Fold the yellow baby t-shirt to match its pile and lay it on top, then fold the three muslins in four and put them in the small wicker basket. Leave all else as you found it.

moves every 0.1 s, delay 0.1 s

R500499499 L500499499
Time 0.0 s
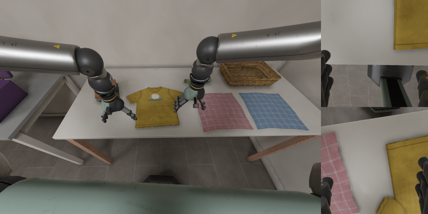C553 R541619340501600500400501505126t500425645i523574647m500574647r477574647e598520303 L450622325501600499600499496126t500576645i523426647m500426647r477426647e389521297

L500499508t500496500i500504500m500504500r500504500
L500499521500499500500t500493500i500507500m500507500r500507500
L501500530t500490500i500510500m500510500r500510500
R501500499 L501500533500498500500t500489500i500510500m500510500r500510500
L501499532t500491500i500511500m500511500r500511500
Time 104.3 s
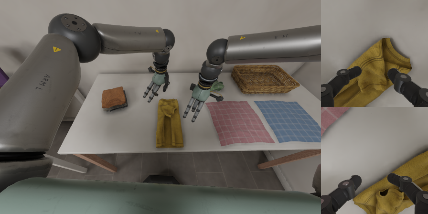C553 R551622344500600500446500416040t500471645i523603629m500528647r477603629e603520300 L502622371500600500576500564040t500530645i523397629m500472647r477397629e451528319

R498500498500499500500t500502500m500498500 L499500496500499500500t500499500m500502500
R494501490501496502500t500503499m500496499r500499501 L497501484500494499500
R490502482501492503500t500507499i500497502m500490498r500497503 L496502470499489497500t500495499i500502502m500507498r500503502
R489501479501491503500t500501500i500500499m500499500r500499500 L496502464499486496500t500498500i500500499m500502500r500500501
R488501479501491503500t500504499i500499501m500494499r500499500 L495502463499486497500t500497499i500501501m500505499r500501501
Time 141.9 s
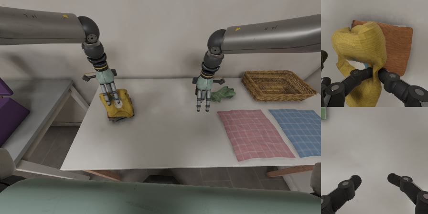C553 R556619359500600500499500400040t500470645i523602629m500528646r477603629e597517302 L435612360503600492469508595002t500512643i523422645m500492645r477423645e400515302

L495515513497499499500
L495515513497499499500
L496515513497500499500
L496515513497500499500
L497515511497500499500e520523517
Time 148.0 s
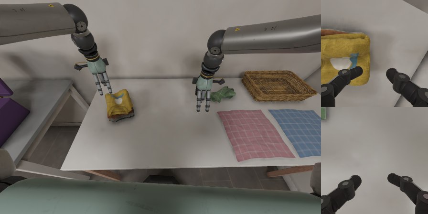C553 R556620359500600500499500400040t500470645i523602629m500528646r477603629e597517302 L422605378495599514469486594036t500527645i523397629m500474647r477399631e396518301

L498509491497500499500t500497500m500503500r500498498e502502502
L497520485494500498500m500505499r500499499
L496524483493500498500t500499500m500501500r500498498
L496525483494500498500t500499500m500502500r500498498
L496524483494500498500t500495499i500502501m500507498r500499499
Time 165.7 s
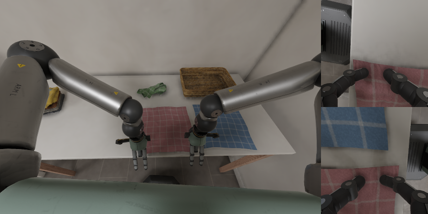C553 R544650301500600500504500400018t500478643i523598633m500514643r477598633e604537305 L477650296500600500491500600018t500521643i523405635m500485643r477403633e417541319

Rt500495502m500510503 L500500498t500508503i500491493m500489504r500494495
Rt500495502 Lt500510503i500492493
Lt500509503i500496496m500493502
Rt500499501m500500501 Lt500505502m500496502
Rt500503499i500499500m500495499 Lt500504502m500496502
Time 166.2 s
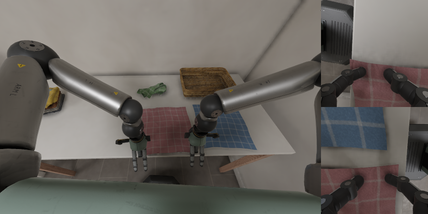C553 R544649301500600500504500400031t500474645i523602629m500523646r477602629e604537305 L477649296500600499491501600027t500523644i523399630m500479645r477398629e417541319

Rt500507498i500495504m500489497r500495504
Rt500510497i500494505m500485495r500494505 Lt500504502m500496502
Rt500508498i500494505m500491497r500494505 Lt500505502
R499500499t500497502i500504497m500507503r500504497 Lt500500501m500500501
Rt500495502 Lt500496499i500502502m500506499r500502502
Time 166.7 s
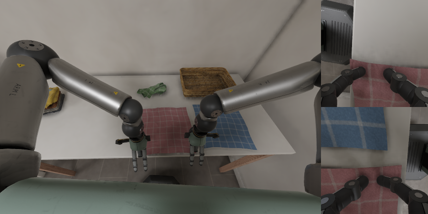C553 R544650301500600500504499400010t500482643i523596634m500511642r477597634e604537305 L477649296500600499491501600026t500523645i523398629m500479646r477397629e417541319

Rt500496502m500508503 Lt500492498i500505504m500512497r500506505
Rt500497502 Lt500489497i500506505m500515495
Rt500497502m500504502 Li500506505r500506505
Rt500496502m500504502 Lt500495499i500506505m500503500r500506505
Rm500504502 Lt500508503i500494495m500488505r500494495
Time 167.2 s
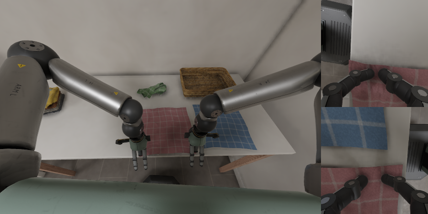C553 R543649301500600500504500400019t500481644i523602630m500518646r477602629e604537305 L477650296500600500491500600003t500514642i523404634m500493642r477404634e417541319

Rt500500501m500499500 Li500493494m500488505r500493494
Rt500504499i500498502m500494498r500498501 Lt500510504m500491503
Rt500505499i500494505m500493498r500495505 Lt500509503m500493502
Rt500506498m500492498r500494505 Lt500508503m500495502
Rt500499501i500502498m500503502r500503498
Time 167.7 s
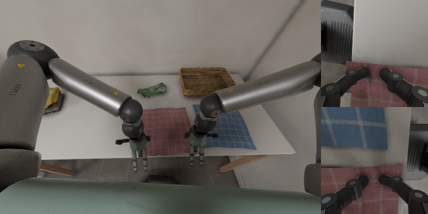C553 R543650301500600500504500400012t500483644i523599632m500513645r477599632e604537305 L477649296500600499492501600015t500517644i523398629m500485645r477398629e417541319

Rt500499501m500504502 Lt500503502m500498502
Lt500500501m500501500
Lt500495499i500503503m500508498r500504503
Rt500498501m500503501 Lt500491497i500506505m500514495r500506505
Rt500499501m500501501 Lt500491497i500506505m500513495r500506505
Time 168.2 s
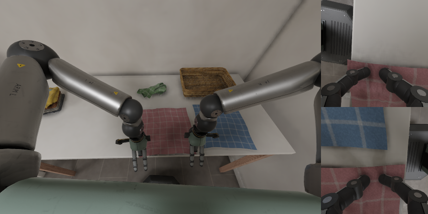C553 R543650301500600500504500400012t500484644i523602629m500514646r477602629e604537305 L477649296500600500491500600009t500515644i523399630m500488645r477400631e417541319

Rt500501500m500498500r500499500 Lt500492497i500506505m500509496r500506505
Rt500505498i500496504m500491497r500497503 Lt500505502i500495496m500491504r500495496
Rt500509497i500494505m500485494r500494505
Ri500494505r500494505 Lt500506503m500491504
Rt500497502i500503497m500507503r500502498 Lt500506503
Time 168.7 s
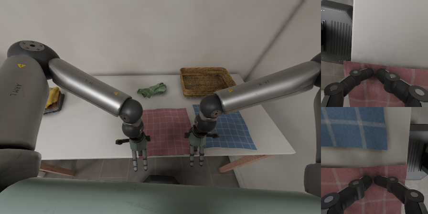C553 R543650301500600499504499400000t500489643i523598633m500504642r477599633e604537305 L477649296500600499491501600003t500512643i523399630m500491645r477399630e417541319

Rr500504496 Lt500506503m500494503
Rt500495502r500505496 Lt500507503m500493503
Rt500495502 Lm500493503
Rt500494502m500505502 Lt500508503m500491503
R500500500499500500500t500492502m500507502r500504496 Lt500510503m500489503
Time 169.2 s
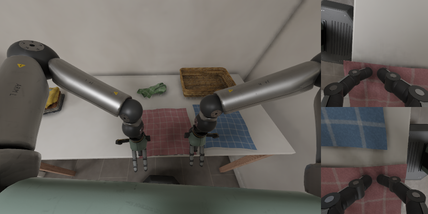C553 R543650301500600500504500400006t500487644i523602629m500511646r477598633e604537305 L477649296500600499492501600006t500513644i523397629m500489646r477398629e417541319

Rr500504496 L500502501499500500500m500490503
R500501501499500500500t500489501m500510501 Lt500514502m500486502
Rt500490501m500509501r500502498 L499502501t500515502m500486502
Rt500490502m500509501 Lt500515502m500486502
Rt500491502 Lt500514502m500488502
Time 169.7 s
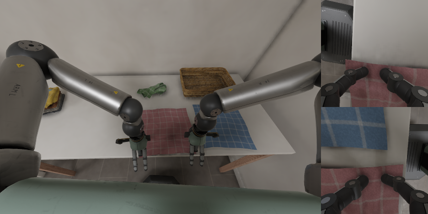C553 R544649302500600498504498400019t500481644i523603629m500518646r477598633e604537305 L477649296500600498492502600018t500518644i523397629m500482646r477398629e417541319

Rr500505495
Rt500499500i500499501m500498499 Lt500507501m500495501
Rt500505499i500496503m500490497r500503497 Lt500496500i500502501m500506499r500501501
Rt500510497i500494505m500484495r500499501 Lt500491498i500505504m500514496r500504504
Rt500510497i500494505m500485495r500496503 Lt500489497i500506505m500516495r500508506
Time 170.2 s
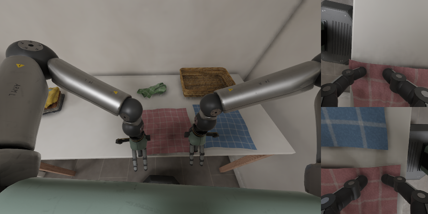C553 R544649302500600498504498400017t500481644i523600631m500516645r477597634e604537305 L477649296500600499492502600022t500521644i523399630m500482646r477398630e417541319

Ri500495504r500498502 Li500505504r500507506
Rt500501500i500499501m500499500r500499500 Lt500497499i500502501m500502499r500502502
Rt500493502i500504497m500510504r500505496 L500500499t500505502i500497497m500491503r500496497
R500499500t500489503i500507495m500516505r500508493 Lt500510503i500493495m500485505r500494495
Rr500508493 Lt500511503i500495496m500487504r500496496
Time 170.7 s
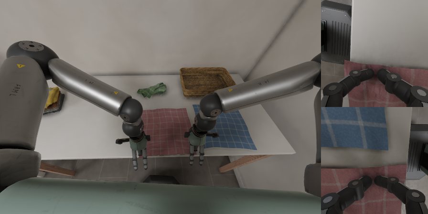C553 R544650301500600498504498400006t500486643i523598633m500510644r477596635e604537305 L477650296500600498492502600006t500513642i523402633m500490643r477402634e417542319

Rt500491502 Lt500511503i500497497r500496496
Rt500492502m500504501 Lt500511503i500499499m500492502
Rt500492502i500502498m500504501 Lt500511503m500492502r500498498
Rt500492502i500502498m500505501 Lt500512503m500491502
Rt500490502m500507501 Lt500514503m500489503
